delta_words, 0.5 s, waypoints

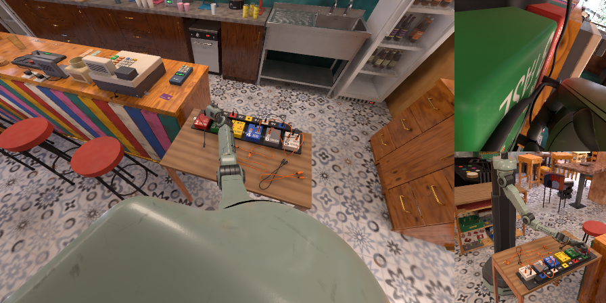R -65 705 817, 29 33 90, -95 3 30, 0, tips 21 44 129, 24 67 132, 8 54 76, -13 51 67. Base. Head 38 57. Camera 773, 0 83 55, 100 0 0

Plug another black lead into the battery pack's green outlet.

R right 1 down 1 near 1 tipnear 1 open 4t501491501i499510499m500497511r500498511 B500500500 E499500
